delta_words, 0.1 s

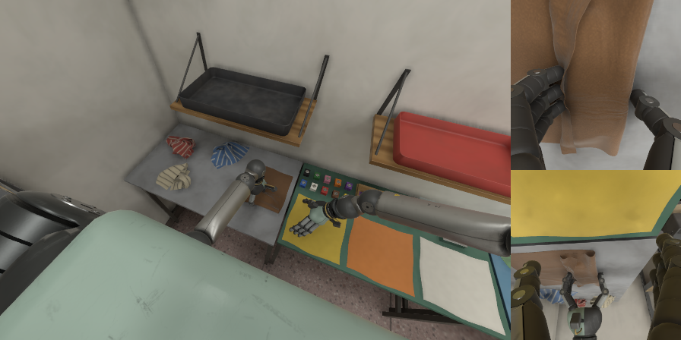R 195 759 298, -46 86 20, -38 1 -92, 126, tips 0 -76 145, 23 74 147, 0 74 147, -23 74 147. L 3 825 430, 1 100 2, -39 2 -92, 78, tips 0 50 145, 23 -43 147, 0 -46 146, -23 -44 147. Base. Head 23 54. Camera 846, 0 82 58, 100 0 0

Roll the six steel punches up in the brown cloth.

R right 0t500501500i500499500m500500500r500500500 L left 1 down 1 near 3 tipaway 0 close 14t500504500i500504500m500501500r500499500 B500500500 E499500
